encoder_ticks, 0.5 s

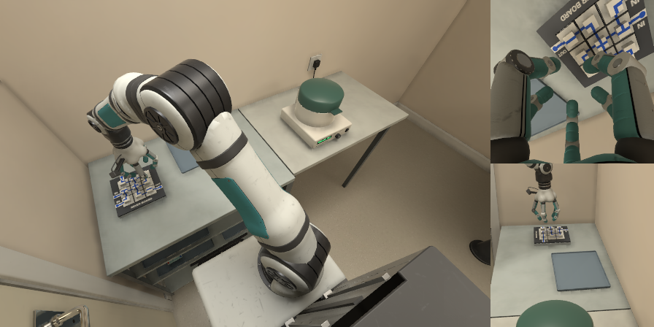R joints -26 33 92 -2 52 27, 595 258 145, 6 -1 -100, 100 2 6, 56, tips 0 -36 147, 33 -11 146, 21 29 146, -21 29 146, -34 -11 147. Torso joints 652. Base. Camera 7 152 790, 52 -29 -80, -49 -87 0
1747,2419,3094,2021,2644,2350,56,0,-36,147,33,-11,146,21,29,146,-21,29,146,-34,-11,147,652,0,0,2048

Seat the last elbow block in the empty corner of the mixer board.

1870,2393,3097,2045,2697,2212,64,0,-39,147,37,-12,146,23,32,146,-23,32,146,-37,-12,147,652,0,0,2048
